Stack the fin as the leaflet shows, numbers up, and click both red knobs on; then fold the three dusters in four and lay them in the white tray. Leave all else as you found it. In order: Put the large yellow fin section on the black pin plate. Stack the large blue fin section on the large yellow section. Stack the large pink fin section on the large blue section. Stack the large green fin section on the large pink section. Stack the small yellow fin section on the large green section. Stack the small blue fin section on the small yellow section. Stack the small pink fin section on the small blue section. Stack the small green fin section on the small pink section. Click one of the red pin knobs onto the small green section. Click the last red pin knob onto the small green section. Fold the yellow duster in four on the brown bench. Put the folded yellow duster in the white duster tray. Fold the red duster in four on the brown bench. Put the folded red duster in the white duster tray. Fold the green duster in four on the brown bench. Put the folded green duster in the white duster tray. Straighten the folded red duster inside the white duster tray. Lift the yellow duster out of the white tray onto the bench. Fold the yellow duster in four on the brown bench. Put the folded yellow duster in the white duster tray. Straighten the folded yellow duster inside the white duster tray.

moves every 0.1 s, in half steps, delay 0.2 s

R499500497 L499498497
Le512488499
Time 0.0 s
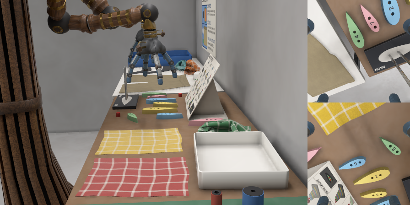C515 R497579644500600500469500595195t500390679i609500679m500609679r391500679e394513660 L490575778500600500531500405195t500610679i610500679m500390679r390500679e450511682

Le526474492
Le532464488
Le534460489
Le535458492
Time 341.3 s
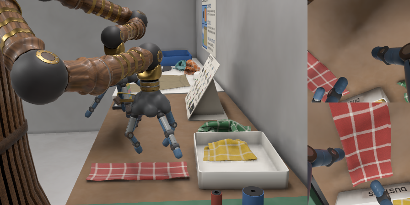C515 R495609512500600500588500548075t500452679i643500660m500547679r354500657e441534422 L472597576511599500476502597070t500545679i646500658m500455679r354500657e480517676

R467510512500530500500 L550494562498482504500
R467510512500530500500 L548494561498484504500
R469510514500530500500 L548494559500484504500
R469514514500530500500 L548496559500482504500
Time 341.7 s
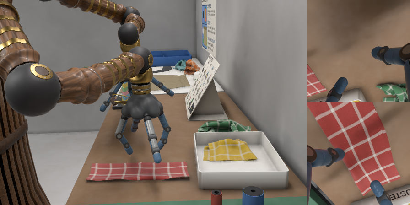C515 R488611515500600500597500525075t500452679i643500660m500547679r354500657e436541424 L484596590508600500462503593070t500545679i646500658m500455679r354500657e471512691

R471520510500528500500 L550496560500482504500e472480536
R475524510500524500500 L550494560500482504500e476478530
R482534507500518500500 L546494555500484504500
R488542503500510500500 L541494549498486502500
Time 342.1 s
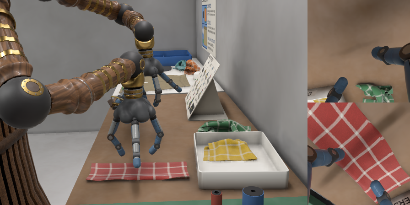C515 R482615518500600500600500503075t500452679i643500660m500547679r354500657e430548427 L495595604504600501450501587070t500545679i646500658m500455679r354500657e463508700

R494542502 L531496540500488502500
R498536500 L524496532500490502500
R498526500500500500500 L517496519500494500500
R498514498 L509498511500496500500
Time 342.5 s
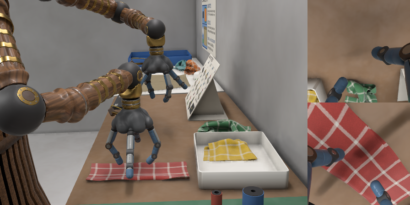C515 R480624519500600500600500496075t500452679i643500660m500547679r354500657e426553429 L504594614501600500441501581070t500545679i646500658m500455679r354500657e458506706

R498504498 L502498506
L498498502
hold
hold
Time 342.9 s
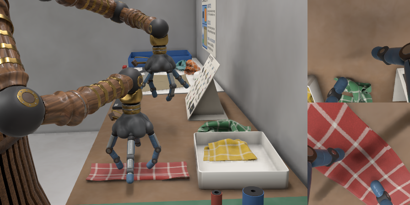C515 R480627518500600500600500496075t500452679i643500660m500547679r354500657e425554430 L506594616500600499439501579070t500545679i646500658m500455679r354500657e457505707

R498500500
hold
R498500498
hold
R498500498
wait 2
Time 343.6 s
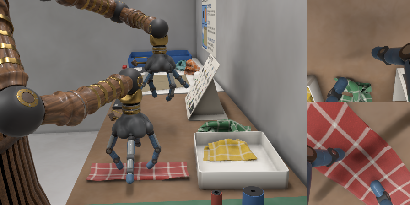C515 R480628518500600500600500496075t500452679i643500660m500547679r354500657e425554430 L506594616501600499439501579070t500545679i646500658m500455679r354500657e457505707

hold
R500500500
R502502498500502500500
R506504498
R508506499500502500500
R508506499
R504506500
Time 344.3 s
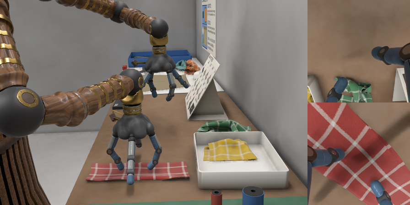C515 R481628518500600500600500495075t500452679i643500660m500547679r354500657e425554430 L506594616501600499439501579070t500545679i646500658m500455679r354500657e457505707

R500506500500502498500
R498506498
R498502498500500500500
Rm500501500
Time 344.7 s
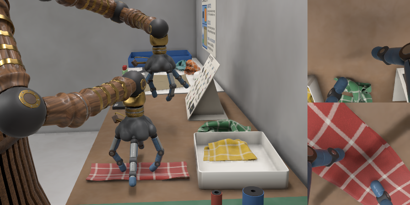C515 R482630518500600500600500494075t500452679i643500660m500547679r354500657e425554431 L506594616501600499439501579070t500545679i646500658m500455679r354500657e457505707

hold
hold
R498502498
hold
hold
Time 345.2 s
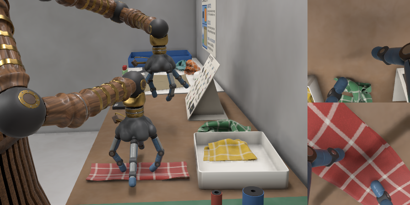C515 R482630518500600500600500494075t500452679i643500660m500547679r354500657e425554431 L506594616501600499439501579070t500545679i646500658m500455679r354500657e457505707

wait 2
R498504498t500503500i503500498m500498500
Rt500505500m500496500
hold
Rt500505500m500496500
Rt500505500m500496500
Rt500505500m500496500
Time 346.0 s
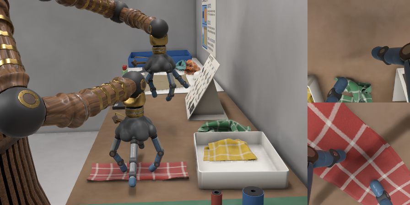C515 R482630518500600500600500494069t500456679i645500658m500545679r354500657e425555431 L506594616501600499439501579070t500545679i646500658m500455679r354500657e457505707

Rt500505500m500496500
Rt500504500m500496500
Rt500504500m500496500
Rt500504500m500496500
